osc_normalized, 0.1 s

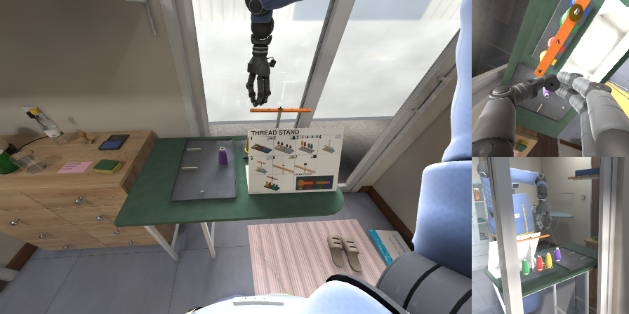R 817 -249 338, 0 1 -100, -96 -29 0, 20, tips 0 -21 176, 15 21 178, -15 21 178. Base. Camera 138 -22 637, 72 -14 -68, -19 -98 0

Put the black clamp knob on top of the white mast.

[-0.010, -0.084, 0.006, 0.008, -0.001, 0.214, 0.93, 0.000, 0.000, 0.000, 0.000, 0.000, 0.000, 0.000, 0.000, 0.000, 0.000, 0.000, 0.000]
